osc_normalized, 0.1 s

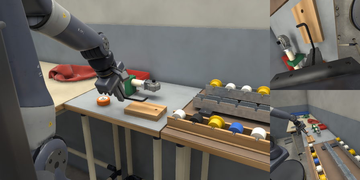R 384 -220 56, 35 -33 -88, -67 56 -48, 5. Base. Camera -385 -153 384, 92 -14 -37, -16 -99 -5

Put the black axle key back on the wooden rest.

[0.001, 0.000, -0.051, 0.000, 0.000, 0.000, 0.99, 0.000, 0.000, 0.000]
